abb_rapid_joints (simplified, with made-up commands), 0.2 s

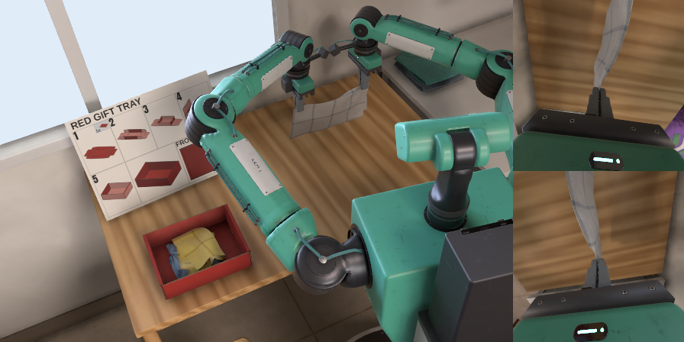R joints 99 15 -87 64 96 -99 -52, 712 -65 925, -1 0 -100, 98 20 -1, 2. L joints 116 26 -112 80 114 -84 -29, 671 141 928, 1 0 -100, -98 -21 -1, 2. Torso joints 454. Base. Camera -599 425 2040, 69 -7 -72, -20 -97 -9
T_ROB_R: MoveAbsJ [99.5,14.6,-87.2,63.7,96.1,-98.6,-51.5], v10, fine, tool0;
T_ROB_R: g_MoveTo 2.0;
T_ROB_L: MoveAbsJ [115.8,25.5,-112.5,79.8,114.2,-83.6,-29.2], v10, fine, tool0;
T_ROB_L: g_MoveTo 2.0;
Set_torso [454.0];
Set_base [0.0,0.0,0.0];

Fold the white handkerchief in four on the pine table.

T_ROB_R: MoveAbsJ [99.3,13.2,-86.9,66.4,96.6,-98.3,-47.4], v200, fine, tool0;
T_ROB_R: g_MoveTo 0.0;
T_ROB_L: MoveAbsJ [117.1,30.0,-113.3,85.0,113.7,-83.4,-28.8], v200, fine, tool0;
T_ROB_L: g_MoveTo 0.0;
